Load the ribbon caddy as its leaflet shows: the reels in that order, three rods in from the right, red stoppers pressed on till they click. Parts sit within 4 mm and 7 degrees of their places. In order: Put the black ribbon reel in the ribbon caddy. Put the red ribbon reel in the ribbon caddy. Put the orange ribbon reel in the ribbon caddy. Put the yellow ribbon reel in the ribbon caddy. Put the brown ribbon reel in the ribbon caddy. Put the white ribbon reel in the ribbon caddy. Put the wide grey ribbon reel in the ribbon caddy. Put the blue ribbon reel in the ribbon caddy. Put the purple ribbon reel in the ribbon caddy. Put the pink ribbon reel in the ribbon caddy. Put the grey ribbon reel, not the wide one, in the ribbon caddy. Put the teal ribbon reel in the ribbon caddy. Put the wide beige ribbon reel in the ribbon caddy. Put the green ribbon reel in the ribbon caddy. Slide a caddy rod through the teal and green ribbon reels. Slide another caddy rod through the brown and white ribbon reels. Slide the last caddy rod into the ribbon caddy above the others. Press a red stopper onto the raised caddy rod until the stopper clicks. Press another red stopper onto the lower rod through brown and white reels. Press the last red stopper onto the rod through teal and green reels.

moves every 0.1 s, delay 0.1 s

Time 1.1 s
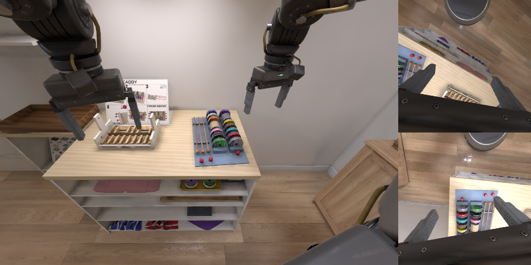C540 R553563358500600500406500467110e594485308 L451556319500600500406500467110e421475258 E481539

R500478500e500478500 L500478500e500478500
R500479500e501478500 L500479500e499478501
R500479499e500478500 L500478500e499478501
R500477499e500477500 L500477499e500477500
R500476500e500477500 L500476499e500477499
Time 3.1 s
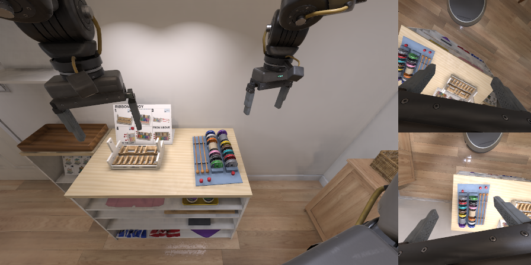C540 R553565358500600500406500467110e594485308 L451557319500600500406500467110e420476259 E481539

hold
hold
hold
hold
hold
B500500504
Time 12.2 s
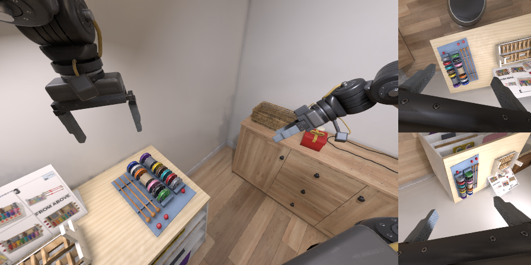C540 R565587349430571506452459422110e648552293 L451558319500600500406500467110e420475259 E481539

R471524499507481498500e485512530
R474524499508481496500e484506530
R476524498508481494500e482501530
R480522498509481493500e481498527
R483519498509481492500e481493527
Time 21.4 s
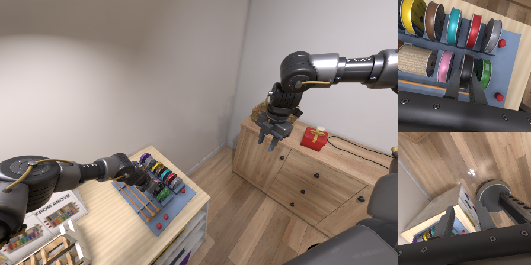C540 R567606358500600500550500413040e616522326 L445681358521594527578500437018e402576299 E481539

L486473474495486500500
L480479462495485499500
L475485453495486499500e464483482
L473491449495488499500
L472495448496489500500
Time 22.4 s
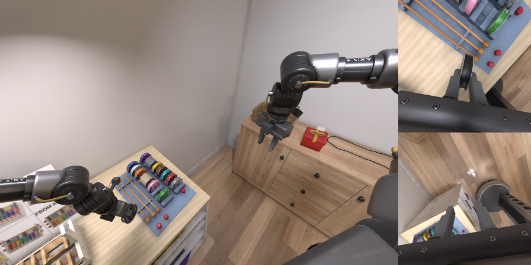C540 R567606358500600500550500413040e616522326 L424667318512597521596493475018e371563280 E481539

L471499449495487500500
L468499451495486499500e471505456
L465499454495486500500
L461500458495486500500
L458499462495487500500e476499448
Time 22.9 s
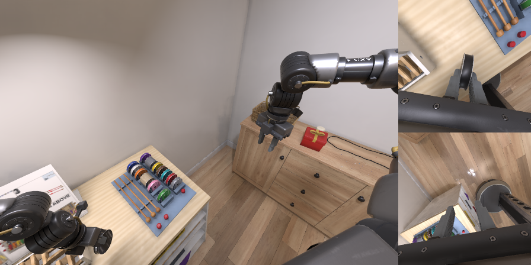C540 R567606358500600500550500413040e616522326 L407666291508599515600492501018e353564255 E481539

L454499466495486499500e478499443
R500500500 L451499470495486500500e482497446
L448499475495486500500
L446498480495486500500
L445499485495487500500
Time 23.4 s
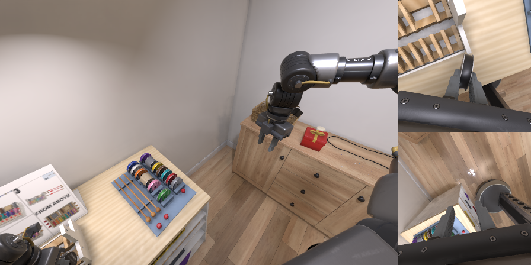C540 R567606358500600500550500413040e616522326 L385666277506599509597492523018e345563233 E481539

L444499488495487500500
L444499490495487500500
L443498490496487500500
L444498490496487501500e499495492
L444498490496487501500e499496499
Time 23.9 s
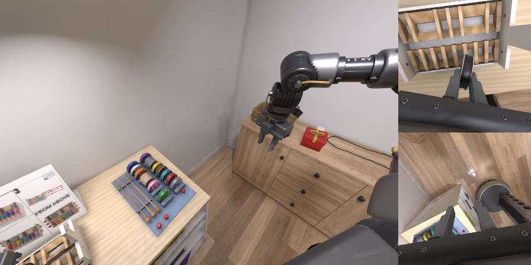C540 R567606358500600500550500413040e616522326 L357665270506600502589494546018e343561219 E481539

L444498491495488501500e500498506
L445499490495488500500e501500509
L446499491496488500500
L450499491496488500500
L460499493497491501500
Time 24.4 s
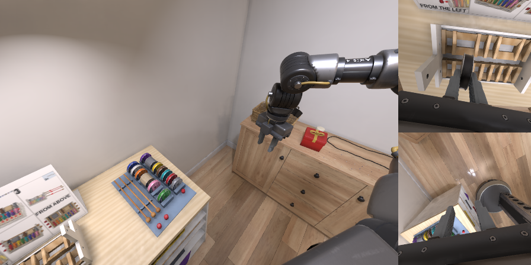C540 R567606358500600500550500413040e616522326 L326665264507600495575498566018e344561223 E481539

L472499495498494501500
L486499498
L496499499499499501500e500504502
hold
L501500500
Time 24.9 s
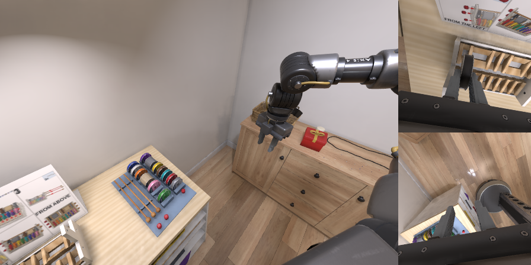C540 R567606358500600500550500413040e616522326 L316664263507600493570500572018e344562227 E481539

hold
L500505500500500499500
L501514499
L501524498
L501530499
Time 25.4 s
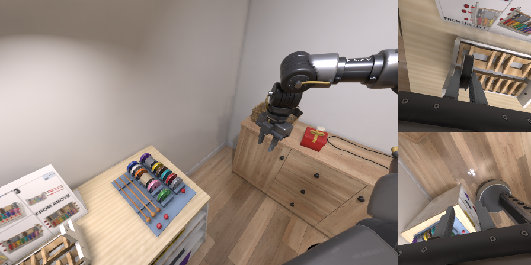C540 R566606358500600500550500413040e616522326 L316668263508599493570500572018e345565229 E481539

L500531499
L500528500
L500524500
L500521500
L500517500
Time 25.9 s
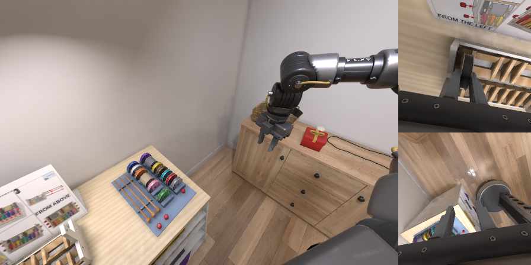C540 R567606358500600500550500413040e616522326 L317682262508599492570500572018e347574234 E481539

L500512500
L500507500
hold
hold
hold
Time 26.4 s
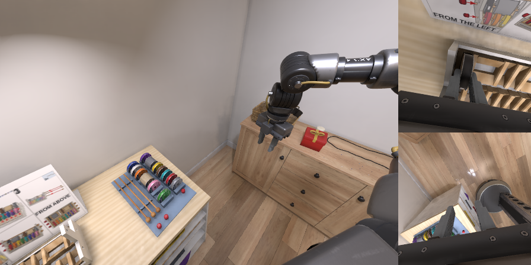C540 R566606358500600500550500413040e616522326 L316686262507599493570500572018e348577235 E481539

hold
L500501500500500499514
L500501500500500500505
L500501500500500500500
hold
L500494500
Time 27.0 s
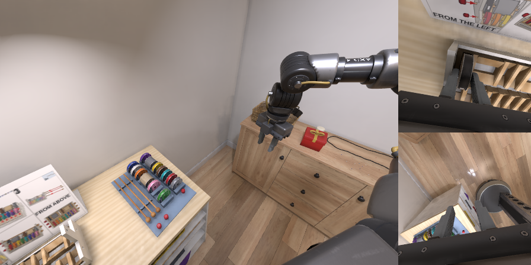C540 R566606358500600500550500413040e616522326 L316686262508599493570500572023e348577236 E481539

L500483500
L502474502501502500500
L504470504503506500500
L511472514506511500509
L521477527507514500500
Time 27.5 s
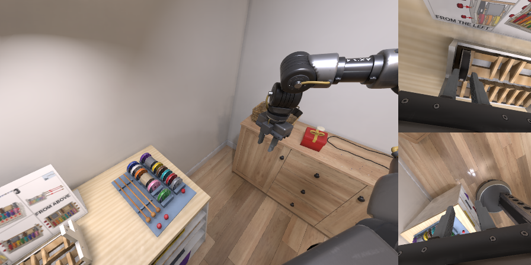C540 R566606358500600500550500413040e616522326 L317676264507600495573498568023e345568229 E481539

L531484540508515500500
L535491545507513500500
L537496547506512500500
L538499546505511500500e504499526
L539502546505511500500
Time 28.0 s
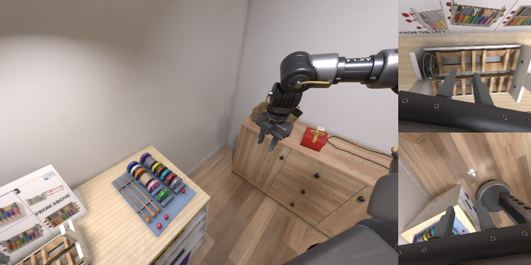C540 R566606358500600500550500413040e616522326 L333671284507600505587492548032e346566234 E481539

L538503546506511500500
L538503547507512500500
L538503547507512500500
L538503546506512500500
L539502545506512500500
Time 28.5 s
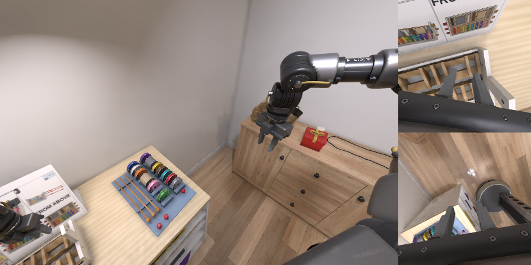C540 R567606358500600500550500413040e616522326 L353672308508599514595488529032e351568249 E481539

L540502544507513500500
L542502543507513500500e516504530
L544503540507513501500
L545502539507513501500
L547503537507513500500
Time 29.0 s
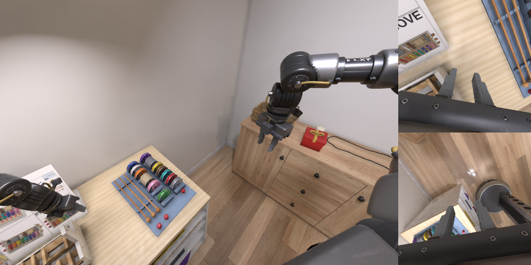C540 R567606358500600500550500413040e616522326 L374673329512597523599487505032e359572264 E481539

L548502535507512500500
L551502533507512500500
L551502531507513500500
L552502529506513500500
L552502527506512501500e526505525
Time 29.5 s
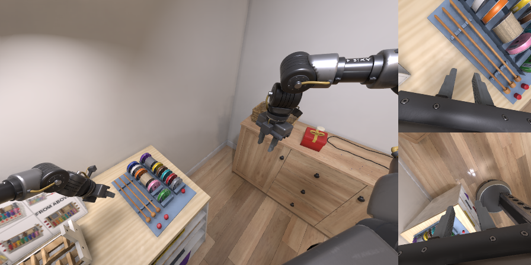C540 R567606358500600500550500413040e616522326 L396675345517594530598487484032e368575275 E481539

L554502526507512501500e528505526
L554502525507512500500
L554502525507513500500
L553502525507513500500
L554502525506512500500
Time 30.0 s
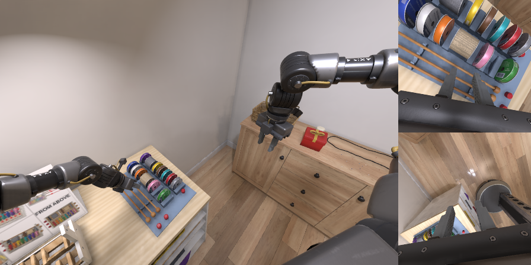C540 R566606358500600500550500413040e616522326 L423676358523590536592491461032e382578287 E481539

L554502525506512500500
L553502525507512500500
L551502523507512501500
L544502520506510501500
L533501515504507500500
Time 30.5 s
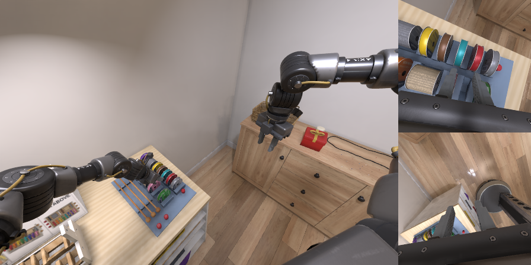C540 R566606358500600500550500413040e616522326 L450677371531586539581497442032e402583297 E481539

L520500509502504500500
L508500503501502500500
L501500500
hold
hold
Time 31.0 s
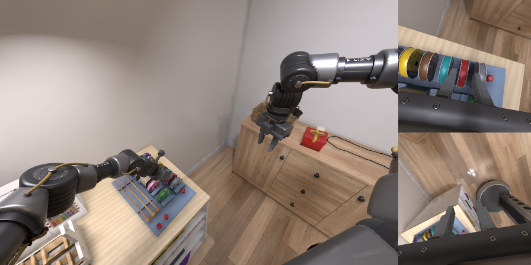C540 R566606358500600500550500413040e616522326 L460677375534585540577500436032e411585300 E481539

L499508500
L499517500501500500500
L500523499
L500522500
L500518499
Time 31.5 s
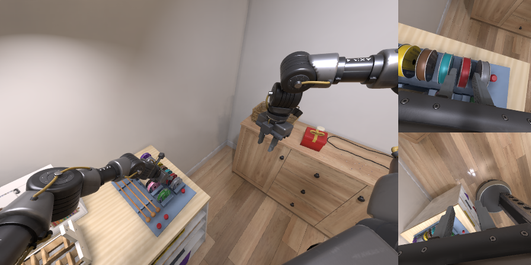C540 R566606358500600500550500413040e616522326 L460683375534585541577500436032e413589299 E481539

L500512500
L500505500
L500502500
hold
L500500500500500500478
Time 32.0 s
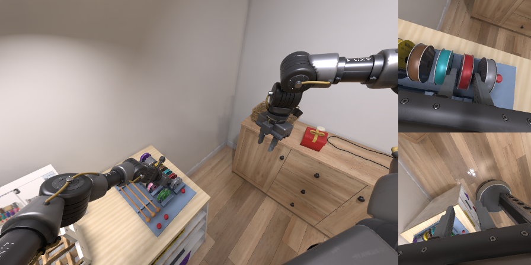C540 R566606358500600500550500413040e616522326 L460688375534585541577500436032e417593299 E481539

hold
hold
hold
hold
hold
L499498499
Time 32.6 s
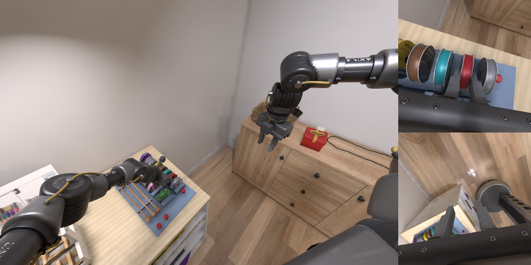C540 R566606358500600500550500413040e616522326 L460688375534585541577500436018e417593299 E481539

L499489499
L499478500500499500500
L500470500500497500500
L498468496499495500500
L490469485498490499500
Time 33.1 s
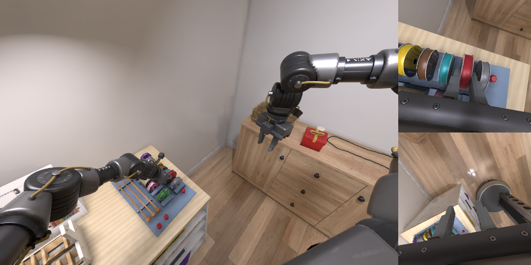C540 R566606358500600500550500413040e616522326 L459680375533585542579500438018e412588299 E481539

L481472472497485499500
L474479459497484499500e453482484
L470486453497486500500
L468493449498488500500
L469497449498489500500
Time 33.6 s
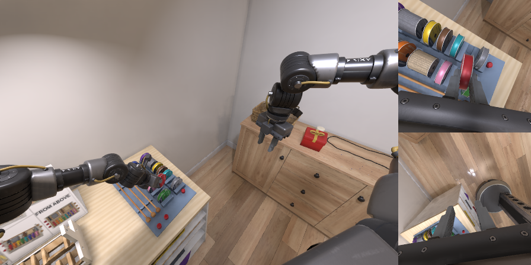C540 R567606358500600500550500413040e616522326 L448668358523586545591498458018e392578294 E481539

L469499449498489500500
L469499448497488500500
L469500447497487500500e467497471
L468500448497487500500e471497471
L468500449497487500500e471498469
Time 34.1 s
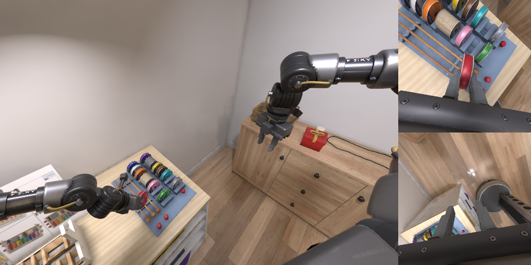C540 R567606358500600500550500413040e616522326 L431667330512588546598497480018e369577276 E481539

L467501449497487500500e472498467
L465501450498486500500e473498464
L464500452498486500500e474498461
L462500453497487500500e474497457
L460499455497487500500e475494454
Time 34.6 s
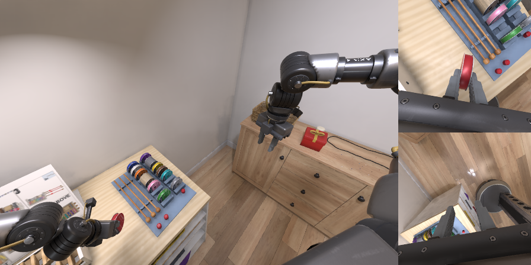C540 R566606358500600500550500413040e616522326 L415667307503589545600496502018e358576261 E481539

L458499457498487500500e478493449
L456499458498486500500e480492445
L455499460498486500500e482491442
L453499461498487500500e485488439
L452499463498487500500
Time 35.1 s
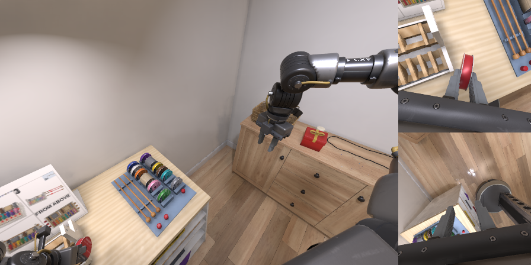C540 R567606358500600500550500413040e616522326 L393666286493591541597496525018e347572235 E481539

L451499465498487500500
L451499466498487500500
L450499466498487500500
L449498465498486500500
L450498466498486500500
